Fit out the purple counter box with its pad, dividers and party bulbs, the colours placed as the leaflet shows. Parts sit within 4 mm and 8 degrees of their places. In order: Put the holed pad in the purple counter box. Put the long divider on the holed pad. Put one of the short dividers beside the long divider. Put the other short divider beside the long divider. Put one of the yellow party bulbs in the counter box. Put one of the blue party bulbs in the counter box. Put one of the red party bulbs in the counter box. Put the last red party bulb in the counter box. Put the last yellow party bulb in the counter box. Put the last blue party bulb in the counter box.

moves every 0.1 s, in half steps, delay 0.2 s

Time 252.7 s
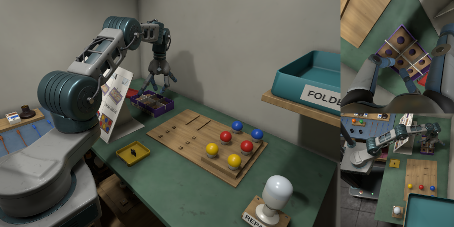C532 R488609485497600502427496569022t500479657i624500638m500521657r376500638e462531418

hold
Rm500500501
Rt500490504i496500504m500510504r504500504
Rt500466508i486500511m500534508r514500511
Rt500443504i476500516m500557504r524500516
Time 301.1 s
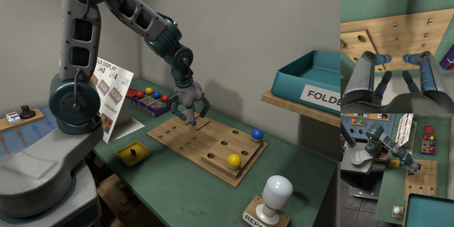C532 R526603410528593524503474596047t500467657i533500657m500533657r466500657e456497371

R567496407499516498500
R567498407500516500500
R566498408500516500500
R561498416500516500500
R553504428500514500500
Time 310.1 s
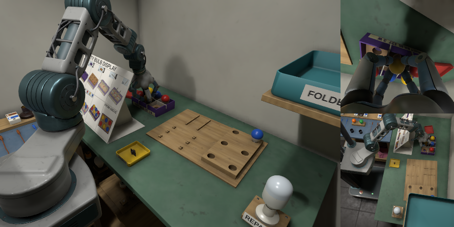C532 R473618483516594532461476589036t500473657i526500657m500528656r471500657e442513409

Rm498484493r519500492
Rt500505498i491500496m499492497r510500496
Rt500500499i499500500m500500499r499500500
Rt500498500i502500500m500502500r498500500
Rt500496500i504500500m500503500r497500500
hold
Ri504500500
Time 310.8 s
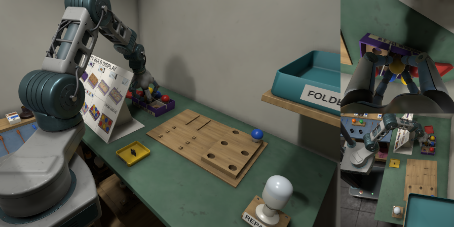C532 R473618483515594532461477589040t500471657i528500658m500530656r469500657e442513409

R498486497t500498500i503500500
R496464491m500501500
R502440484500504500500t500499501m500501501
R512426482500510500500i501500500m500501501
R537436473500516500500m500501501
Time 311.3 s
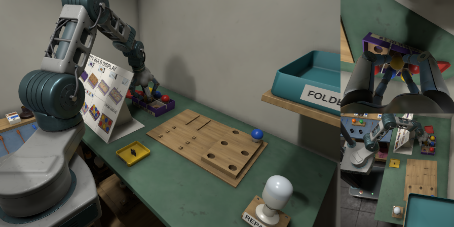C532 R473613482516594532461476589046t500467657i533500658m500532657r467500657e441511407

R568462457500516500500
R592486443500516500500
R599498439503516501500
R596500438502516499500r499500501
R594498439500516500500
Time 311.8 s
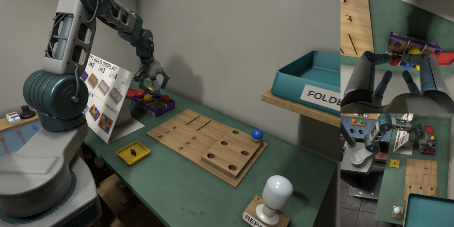C532 R488602471520593530473476593047t500467658i533500658m500533658r467500657e444505398

R596498438500516500500
R596500438502514499500
R596500438502514499500
R594500439500516500500
R596500438500516500500
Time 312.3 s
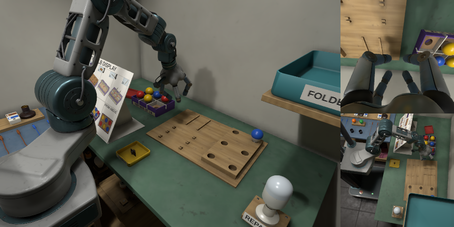C532 R512602455524593528486475596047t500467658i533500658m500533658r466500658e456504391

R596498438502516499500
R596498438502516499500e545510482
R594500439502516499500
R594500439502516499500
R596498438500516500500
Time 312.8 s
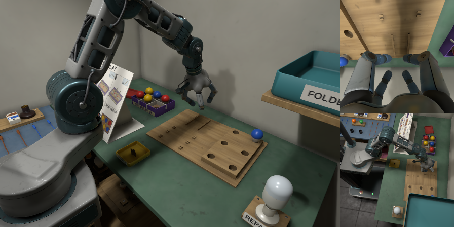C532 R537602439528593525500474597047t500467658i533500658m500533658r466500658e468505386

R597498440500516500500
R595500441502516499500
R594500439501516497500
R596498438501516497500
R591498441502514499500
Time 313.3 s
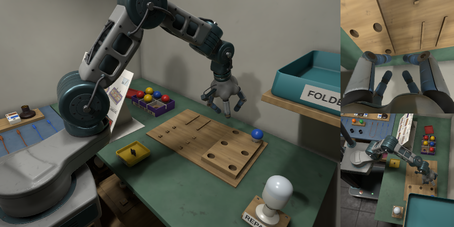C532 R562602424532592522513473595047t500467658i534500658m500533658r466500658e483509380

R586500445502514499500
R574506453502512499500
R556518465502508499500
R536526478502506499500
R518528488
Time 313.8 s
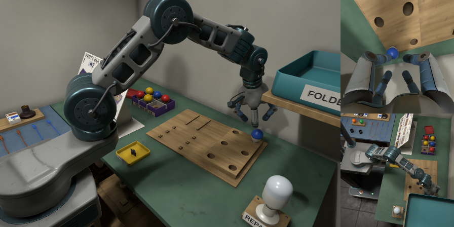C532 R584603410534592518524473593047t500467658i534500658m500533658r466500658e498516374

R508520497
R502510499499500498500
hold
hold
hold
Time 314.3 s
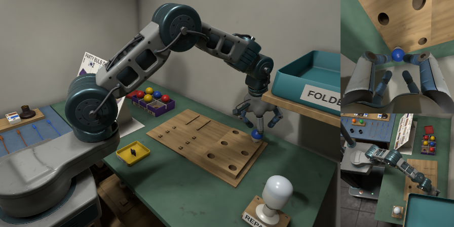C532 R588608407535592518526472593047t500467658i534500658m500533658r466500658e503520373

R500500500
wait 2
R499524503t500498500i502500500m500502500r498500500
R498546504
R498552504
R499540503
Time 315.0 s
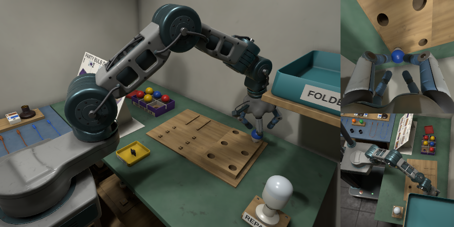C532 R588611408535592517526473593049t500466658i534500658m500534658r465500658e503520373

R500522500
hold
hold
hold
hold
Rt500506500i495500500m500494500r506500500
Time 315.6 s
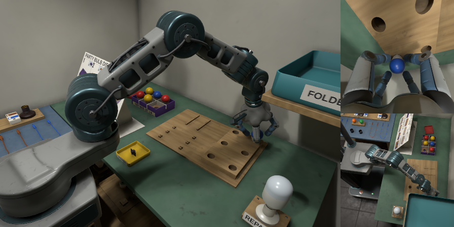C532 R588618408535592517526472593051t500465658i535500658m500535658r464500658e505524375

hold
Rt500506500i495500500m500494500r506500500
Rt500506500i495500500m500494500r506500500
Rt500501500i495500500m500499500r506500500
Rt500502499i498500499m500497499r503500499
Rt500506497i492500497m500490496r509500496
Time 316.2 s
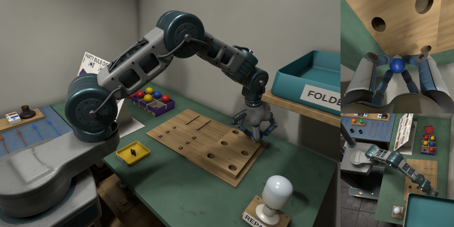C532 R588618408535592517526472593040t500471658i530500658m500530659r471500658e505523374

Rt500511495i485500493m500483492r516500492
R500498500t500514494i481500491m500479490r520500490
R500480500t500513495m500480491r519500491
R500456500i482500492
R500434500501498502500
R495422503501496502500
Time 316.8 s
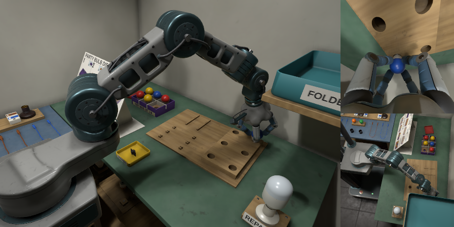C532 R588616408535592517526472593037t500473657i528500657m500529657r473500657e505523374

R474424515498492501500
R446434534498490501500e448464513
R421458551498490501500e436468526
R409482559499490503500e434470527
R406498561498492504500e439474527
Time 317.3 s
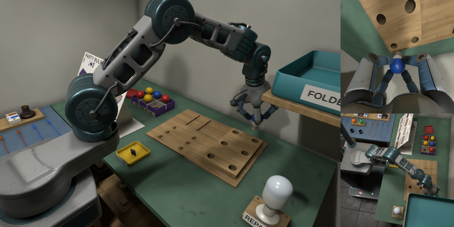C532 R582598411534592519522473594036t500473657i528500657m500529657r473500657e497514374

R408500560498492501500
R405500564498492501500
R404500565499492503500
R404500562498492504500
R406500561497492502500
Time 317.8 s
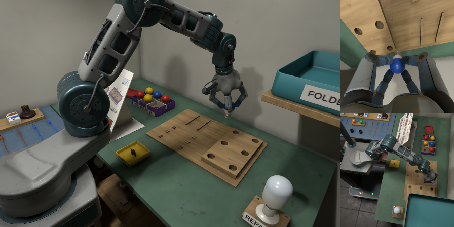C532 R558596427531593521515474595036t500473657i528500657m500529657r473500657e480507380

R405500564498490501500
R405500564499490503500
R406500561499492503500
R406500561498492501500
R404500562498490501500
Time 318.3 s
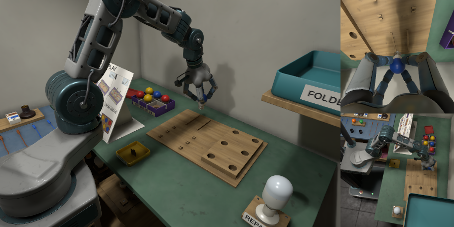C532 R533596443528593522507475596036t500473657i528500657m500529657r473500657e466504386

R404500562499490503500
R406500561499492503500
R407500562498492501500
R405502564498490501500e452508532
R409508561497492502500
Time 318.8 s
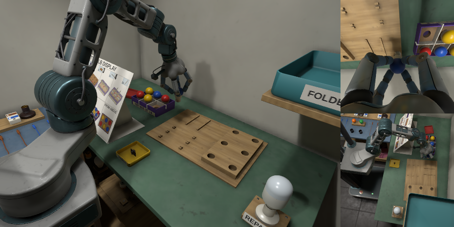C532 R509596459525594524500476597036t500473657i528500657m500529657r473500657e453503392

R426528547494494506500
R449548535491496511500
R476558518487498513500
R491556508487498513500
R499544503491498511500
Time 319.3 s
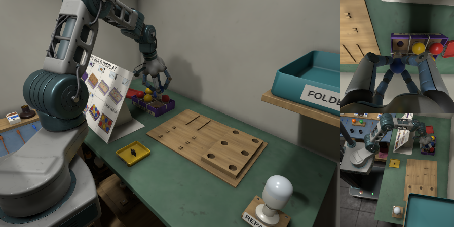C532 R488602473519596520495480598036t500473657i528500657m500529657r473500657e446508402

R503530501494500506500
R502514499
hold
hold
hold
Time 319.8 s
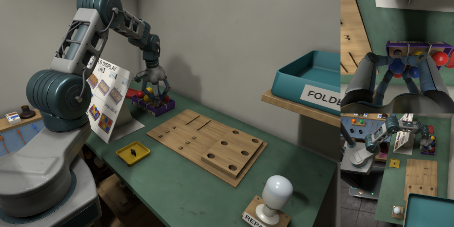C532 R487612474512598513496488599036t500473657i528500657m500529657r473500657e450514408

R500500500
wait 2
R500508500
R498514501
R499516503
R502510503
R505508504
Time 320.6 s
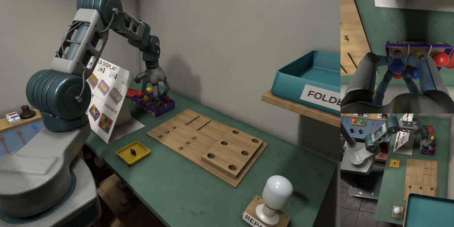C532 R486613474512598513496487599036t500473657i528500657m500529657r473500657e450514409

R505506504
R499508498507500496500
R493510493512500489500
R487512487518500483500
R488512486521500481500
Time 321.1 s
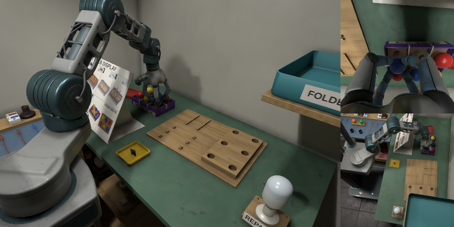C532 R487616475513598514496486599036t500473657i528500657m500529657r473500657e451515409

R491508489514500486500t500511495i482501492r518501491
Ri482501492r518501491
Ri482501492r518501492
Rt500511496i482501492r518501492
Ri482501492r518501492
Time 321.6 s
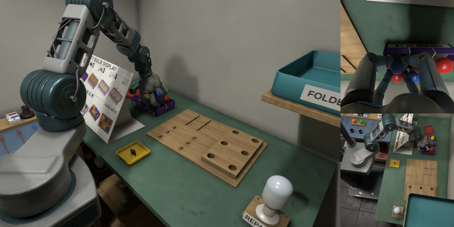C532 R485618472524593527493474596036t500473657i528500657m500529657r473500657e445511406

Ri482501492r518501492
Ri482501492m500480491r518501492
Ri482501492r518501492
Ri482501492r518501492
Ri482501492r518501492
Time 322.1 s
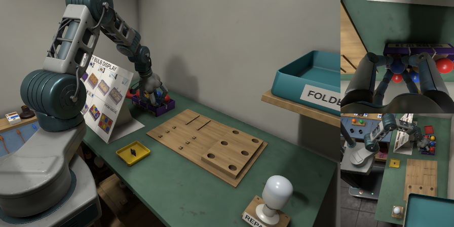C532 R485618472524593526494475596037t500473657i528500657m500528657r473500657e445511406

Rt500506498i491501496m500490496r509501496
Rt500501500i500500499m500501500r501500500
Rt500498500i502500500m500502500r498500500
Rt500496500i504500500m500504500r496500500
hold
Rt500497500i502500500
Rt500498500r498500500
Ri501500500
R498490497t500499500
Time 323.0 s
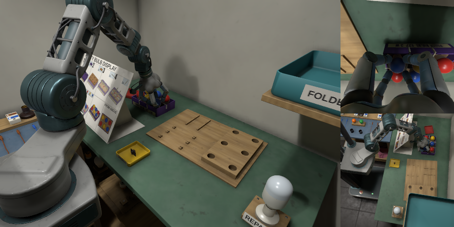C532 R485618472524593526494475596046t500468657i532500657m500533658r468500657e445511406

R494468492
R496446493
R500430500
R509422511498500501500
R519416518498500504500
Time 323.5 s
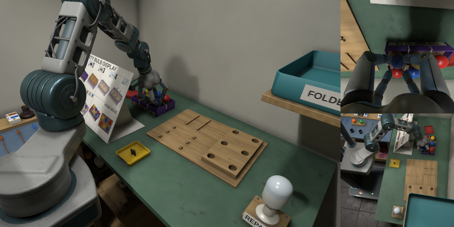C532 R484612471525593527494474596048t500467657i533500657m500533658r467500657e443508403

R518420517
R507428507
R495440496
R488456489501500497500
R489476488
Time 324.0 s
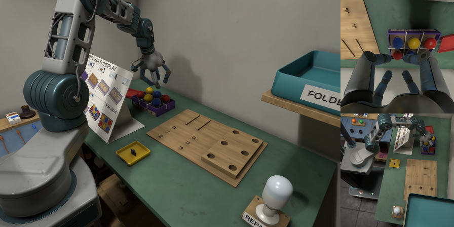C532 R487592474523594526494475597048t500467657i533500657m500533658r467500657e443504397

R493490493502500499500
hold
hold
hold
hold
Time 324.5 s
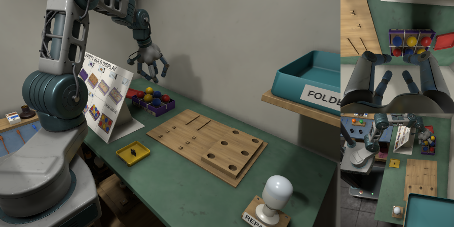C532 R485586472524593527494474596048t500467657i533500657m500533658r467500657e440502393

hold
hold
hold
hold
hold
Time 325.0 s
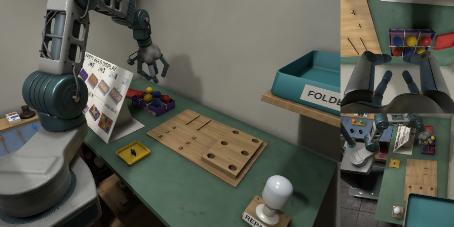C532 R485586472524593527494474596048t500467657i533500657m500533658r467500657e440502394

hold
hold
hold
hold
hold
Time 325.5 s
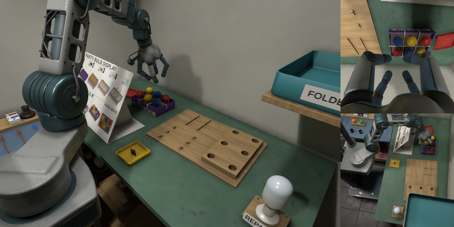C532 R485586472524593527494474596048t500467657i533500657m500533658r467500657e440502394

done
